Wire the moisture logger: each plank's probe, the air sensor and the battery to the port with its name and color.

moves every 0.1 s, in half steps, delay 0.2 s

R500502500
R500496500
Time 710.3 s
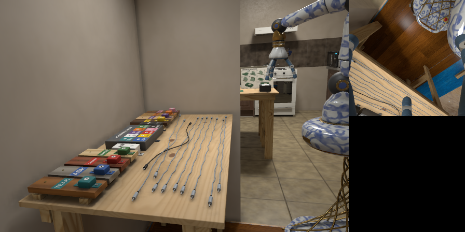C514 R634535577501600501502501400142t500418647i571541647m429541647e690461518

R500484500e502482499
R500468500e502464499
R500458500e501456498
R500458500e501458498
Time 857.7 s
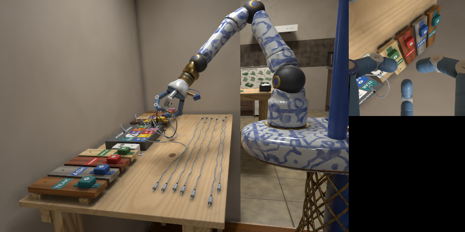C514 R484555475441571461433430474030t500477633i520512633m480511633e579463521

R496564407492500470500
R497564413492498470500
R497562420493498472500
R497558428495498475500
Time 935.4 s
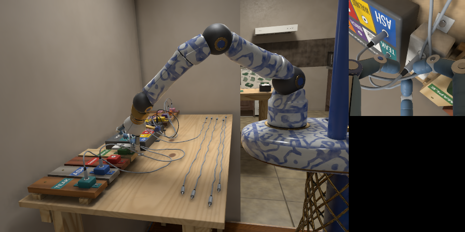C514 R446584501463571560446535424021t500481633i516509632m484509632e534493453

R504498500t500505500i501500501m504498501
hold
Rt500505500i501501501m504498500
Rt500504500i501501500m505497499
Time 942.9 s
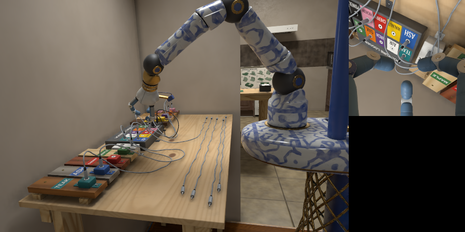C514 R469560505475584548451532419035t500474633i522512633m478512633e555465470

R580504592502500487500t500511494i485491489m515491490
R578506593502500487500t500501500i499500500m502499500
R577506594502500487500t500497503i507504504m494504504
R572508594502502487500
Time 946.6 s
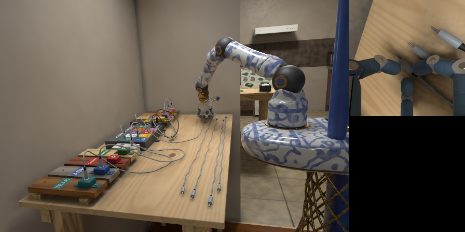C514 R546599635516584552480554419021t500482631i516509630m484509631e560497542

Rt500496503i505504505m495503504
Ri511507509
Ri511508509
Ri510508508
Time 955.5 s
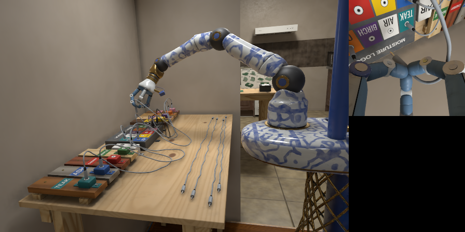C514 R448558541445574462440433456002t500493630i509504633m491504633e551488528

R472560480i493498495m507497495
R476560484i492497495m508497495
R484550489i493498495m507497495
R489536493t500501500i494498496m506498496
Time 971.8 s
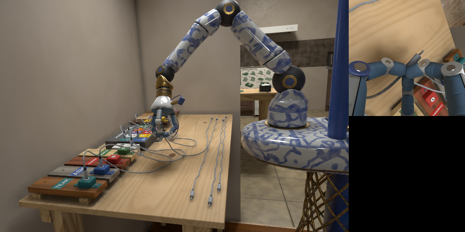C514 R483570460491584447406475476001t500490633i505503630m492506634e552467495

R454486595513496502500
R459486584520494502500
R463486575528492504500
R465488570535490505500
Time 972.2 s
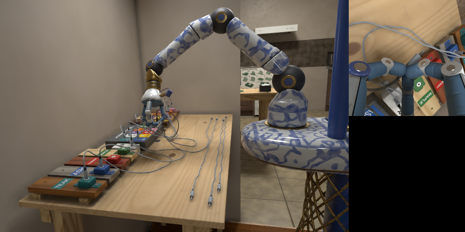C514 R471565485492588454407477471001t500490633i505503631m492506634e547474501

R466490564540488504500
R467492559543486505500
R470492555547486505500
R472492554549486504500
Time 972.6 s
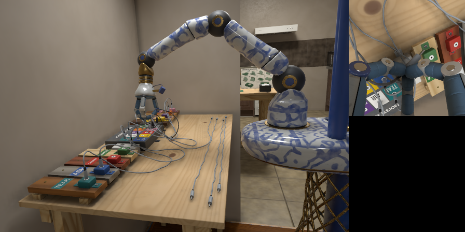C514 R464563499493597475410483459001t500490633i505503631m492506634e544476499

R472494551550486505500
R472496551550484505500
R472494551550484505500
R472494551550484505500
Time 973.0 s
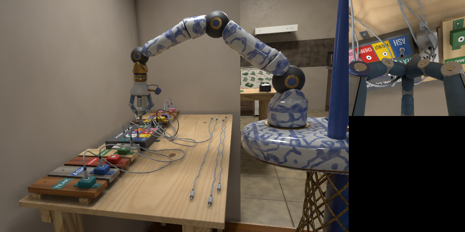C514 R458561512490599510416497446001t500490633i505503631m492506634e541477492

R473496553552484506500
R473498553551486507500
R472500551548486506500
R474506550544486504500
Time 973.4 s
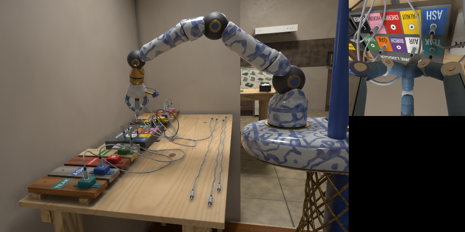C514 R452559525484589543422516439001t500490633i505503631m492506634e538479484

R476516547539488503500
R480526544533490504500
R482542541521492504500
R486556536513496502500
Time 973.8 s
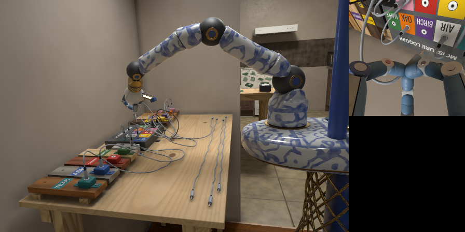C514 R446560539476570568428534440001t500490633i505503631m492506634e533487475

R488562530
R489560528
R493550520i497498498m507494494
R496536514t500505497i498499499m506495495
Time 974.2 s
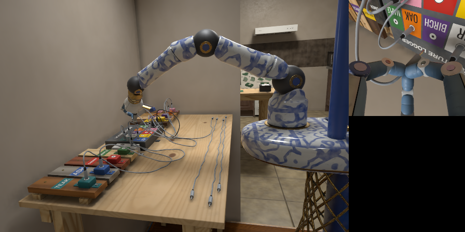C514 R443572546475566571429537441001t500490633i505503631m492506634e528497477

R499520505
hold
hold
R502502499500498500500
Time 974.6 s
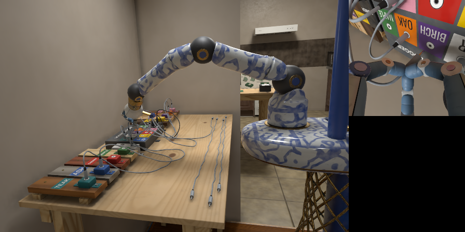C514 R442577548475566571429537440001t500490634i505503631m492506634e526500478

hold
R500502500
R499502498
R505506492501502502500
R510510489502502503500
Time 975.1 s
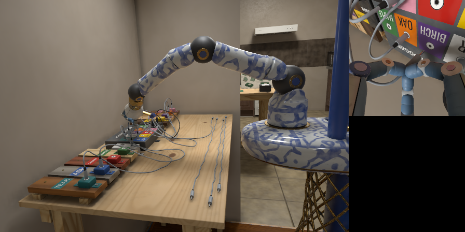C514 R442577548474566571429537440001t500490634i505503631m492506634e526500478

R505512492502502503500
R498512501
R496514505
R496514505
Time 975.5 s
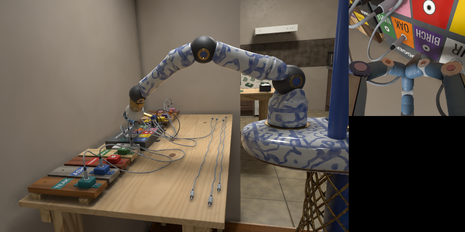C514 R443578546473564572428536441001t500490634i505503631m492506634e526500475

R497510502
R498508501
R500510500
R500512500
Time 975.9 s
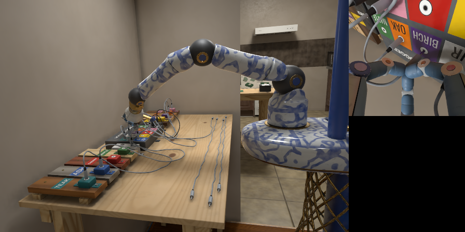C514 R442580547474564572427536441001t500490634i505503631m492506634e525502476

R502510499
hold
Rt500506496i497498498m507494494
Ri496498498m508494494
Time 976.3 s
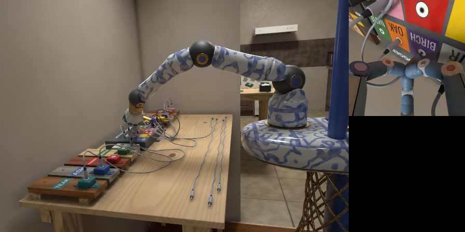C514 R442582547474564572427536441001t500490634i505503631m492506634e525503476

Ri496498497m508494493
hold
Rt500508495i494497496m510493492
R500506500t500511492i490494492m515490487
R500510500t500513490i487493489m517489484
R500516500
R500518500t500514490
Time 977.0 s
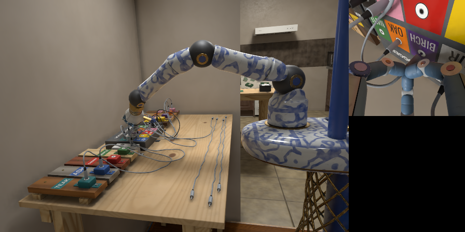C514 R442582547474564572427536441001t500490634i505503630m492506634e525503476

R500522500
R500524500
R500526500
R500526500m518489484
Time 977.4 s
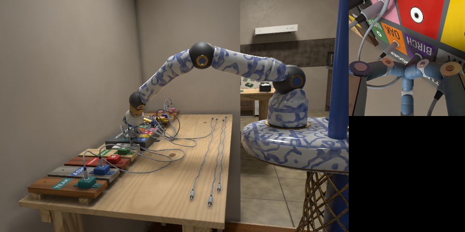C514 R442584547473564572427536441000t500491634i504503630m492506634e524505475

hold
hold
R499518503
R499510503
R499506503
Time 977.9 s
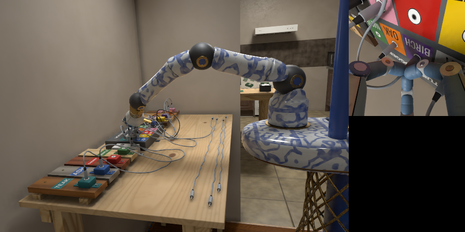C514 R442584547473564572427536441000t500490633i504502630m491505634e524505475

R499502503
R499500503
hold
R500500500
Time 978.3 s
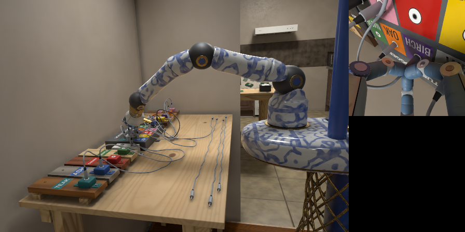C514 R442584547474564572427536441000t500491634i504503630m492506634e524505476

R500500500
Rm518488483
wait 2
Rt500508492i493495493m512491488
Rt500498497i504502499m501498495
Rt500491499i511506502m492503498
Rt500490500i512507503m491504499
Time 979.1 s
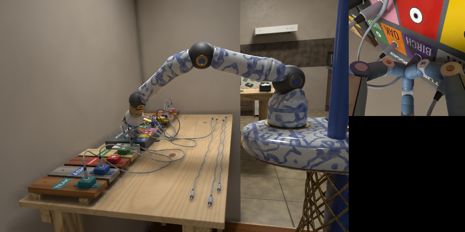C514 R442584547474564572427536441001t500491633i505503630m492506634e524504476

Rt500491501i509505503m491504501
Rt500497500m496502501
hold
R502500499
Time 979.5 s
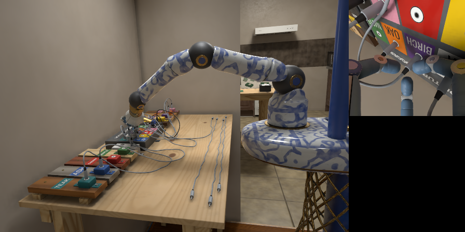C514 R442584547474564572427536441022t500480633i516509632m484510632e525504476

R503492494
R506482483
R509468472
R514456464t500497500i502502500m498501500e524454470
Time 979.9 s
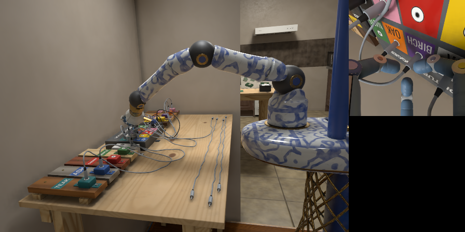C514 R443582546474564572427536441023t500481632i517509633m483510633e525503475

R517440455t500496500i503502500m497502500
R522426447i503502500
R533422453501500497500m498501500
R544430465500500496500
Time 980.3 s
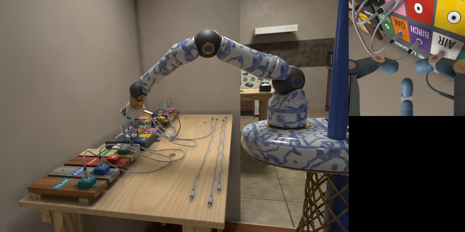C514 R446571537473564572428536441028t500478632i519511633m481511633e529495469

R563452493498498492500
R580476522496496489500
R594494544495496484500
R603504555494496482500
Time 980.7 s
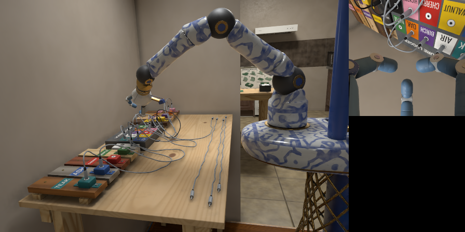C514 R457557532474566571430538439030t500477632i520512633m480512633e540480465

R606508561494496482500
R607510562494496482500
R604510562494496482500
R602512563497494483500
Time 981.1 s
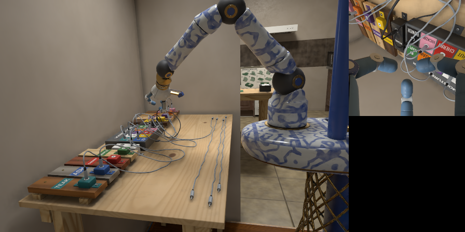C514 R483558546481572567439544435030t500477632i520512633m480512633e552466472

R601514565497494483500
R600518566494496482500
R596520568494496482500
R595522570494496482500
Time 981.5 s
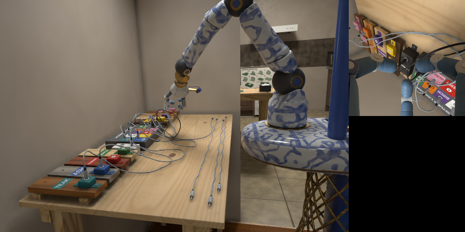C514 R502560558486576564446549431030t500477632i520512633m480512633e558462478

R594524572495496484500
R590526574495494484500
R589530575495494484500
R587532576495494484500
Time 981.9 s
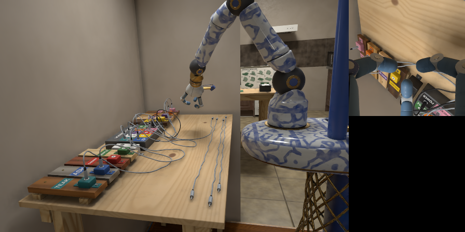C514 R523565574493580560455552427030t500477632i520512633m480512633e562460488

R585532577495496484500
R585532577495496484500
R582534572495494484500
R576536566496494486500
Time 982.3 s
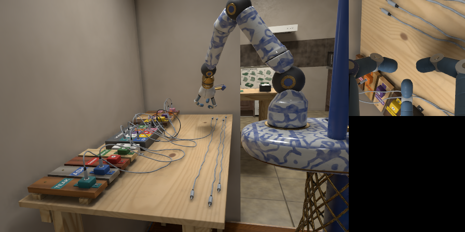C514 R543571591501582557465553423030t500477632i520512633m480512633e564462502

R566540556497496488500
R559544549498496489500
R551546539499498491500
R544548535499498494500
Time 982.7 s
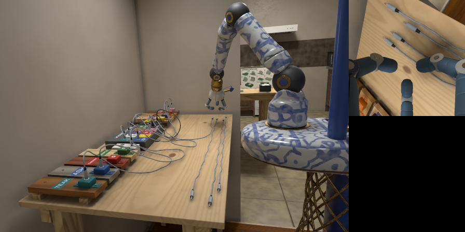C514 R559579604507584554474554420030t500477632i520512633m480512633e567467517

R541552529499498494500
R539550526499498494500
R530542519500498496500
R521530516501498497500
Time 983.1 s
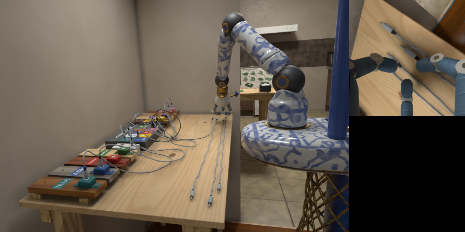C514 R569590612511584553478554419030t500477632i520512633m480512633e565474526

R511518507501500497500
hold
hold
hold
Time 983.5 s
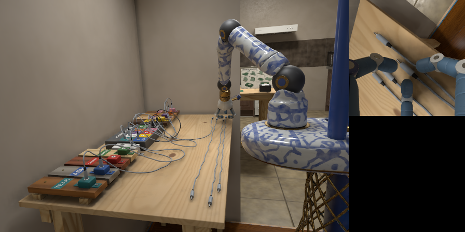C514 R573595615513584553480554418030t500477632i520512633m480512633e563480531

R489514502499498498500t500504500i497498500m503498500
R480524502498498497500t500504499i496497498m504497498
R482524501t500512494i485491490m515491490
R488522500501498497500t500502499i496498498m504498498
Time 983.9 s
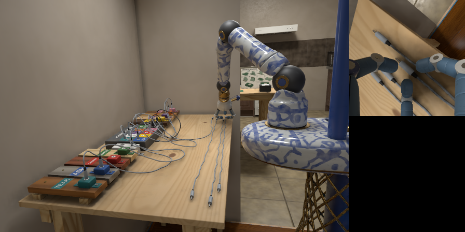C514 R571597615513584553481554418027t500479632i519511633m481511633e562481531

R496520500t500509495i488493492m512493492
R497518499500500500500t500495503i506504505m494504505
Rt500496503
R502506499t500494504i509505506
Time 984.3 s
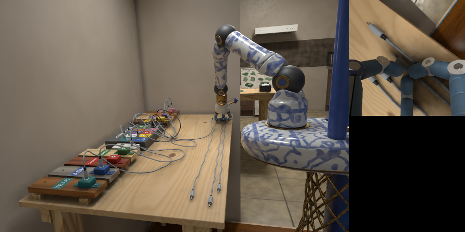C514 R569601615514584553483554418005t500487628i508504626m492505626e558485532

Ri507505506m495503503
hold
Ri504503503m496503503
Ri504503503m496503503
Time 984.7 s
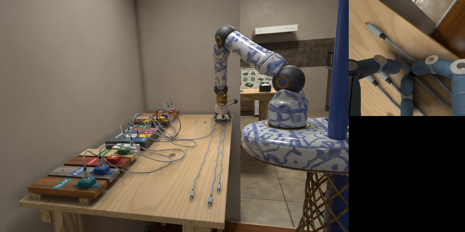C514 R569601615514584552483554418019t500481632i515508631m486508631e558486532

Rt500504500i500501502m500501502
Rt500506500i497499501m503499501
hold
Rt500504500i496498500m504498500
Rt500504500i496498500m505498500
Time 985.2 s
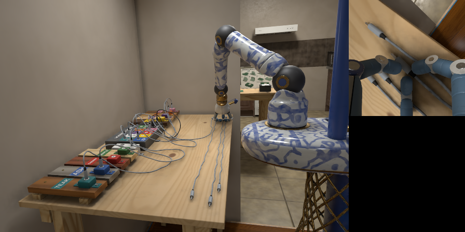C514 R569601615514584552483554418016t500484632i514508632m485508632e558486532

Rt500502500i496499500
R500506500t500499500i500501500m505498500
Rt500502499i497499499m503499498
Rt500504498i495498497m505498496
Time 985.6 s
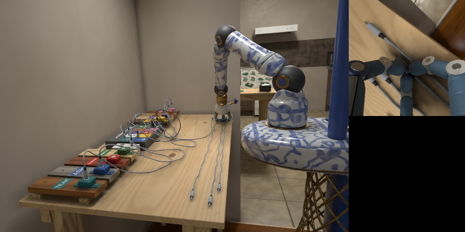C514 R569601615514584552483554418009t500488633i511506633m489505633e558486532

hold
hold
Ri494497496m505498496
Rt500502500i493497496m506498496
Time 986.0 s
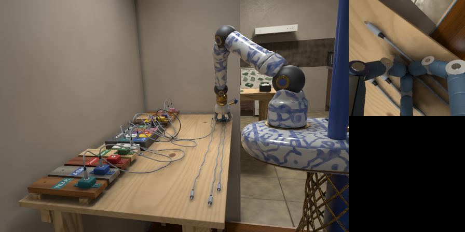C514 R569601615514584552483554418006t500490631i511505632m491504632e558486532

R500500500
R500494500
R502488499
R502484499i493497495m507497495
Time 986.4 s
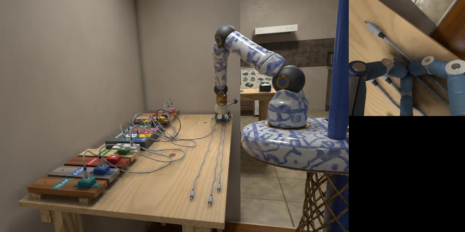C514 R569601615514584552483554418005t500492630i511505633m491504632e558486532

R500480500
R500476500
R499470498t500502499
R499466498
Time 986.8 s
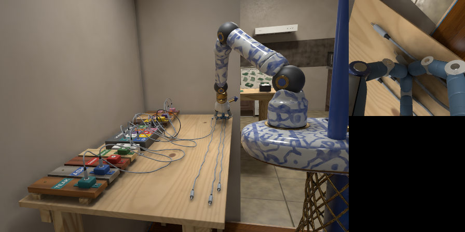C514 R569597615514584553483554418004t500492631i510505633m491504632e561482532

R502478499
hold
hold
hold
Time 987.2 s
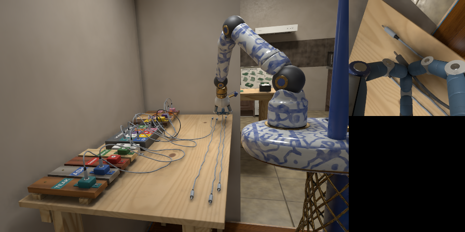C514 R569590615514584553483554418004t500492631i510505633m491504632e567477530

hold
hold
R489486493
R477466485
R464448475
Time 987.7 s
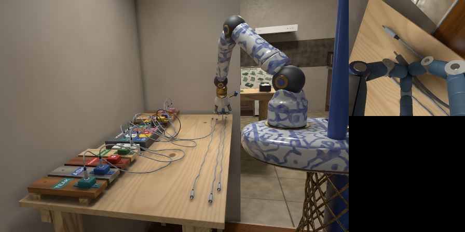C514 R568588615514584553483554418004t500492631i510505633m491504632e567475529

R450438467
R431444455
R417456447
R404466440
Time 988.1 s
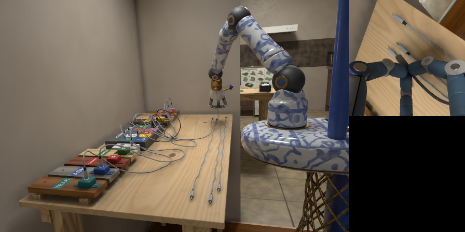C514 R557576608514584553482555418003t500493630i510504632m491504632e570467521

R398474437i493497496
R397478436496500500500
R401480438492502502500
R408480443486506508500
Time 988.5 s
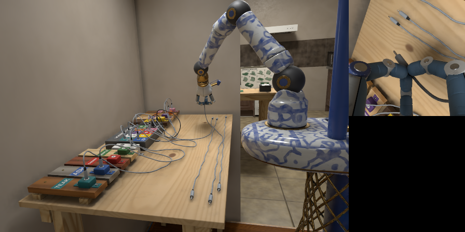C514 R538569596514584553482554418003t500493630i510504632m491504632e567465514

R412482445481508511500
R418484451474510515500
R421488454469514518500
R426488458464516521500
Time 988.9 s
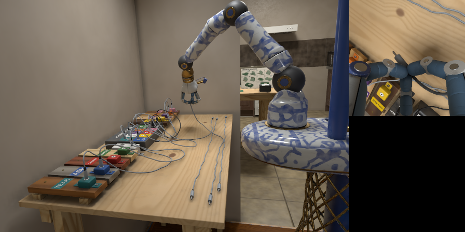C514 R518565583511590542475544414002t500493630i510504632m491504632e564466512

R428488461460516523500
R432488464459516524500
R434490463457518525500
R432492464457520525500
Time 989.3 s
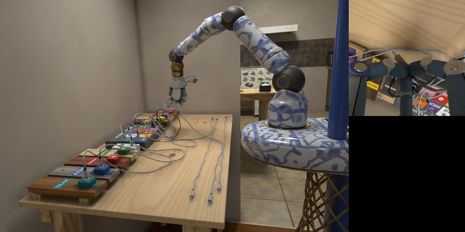C514 R501562572500599516460515410002t500493630i510504632m491504632e563469517

R432492464456520528500
R435492464456518528500
R436492463457518525500
R435494464459518524500
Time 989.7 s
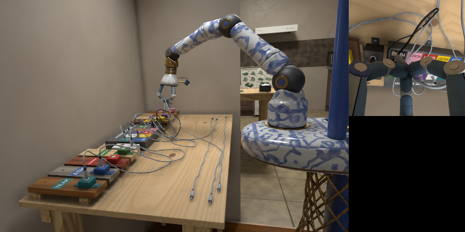C514 R484559561479596482448473419002t500493630i510504632m491504632e562478527

R437500465460518523500
R444510468467516522500
R449524470472514519500
R458542472481510511500
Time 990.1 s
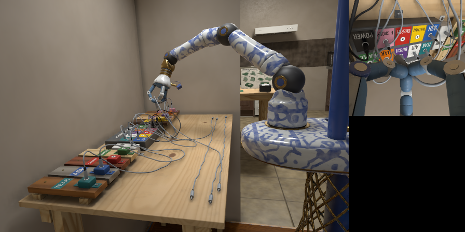C514 R470558552461583460446444438002t500493630i510504632m491504632e560485534

R465556476490506506500
R472562477
R479562480
R485552486
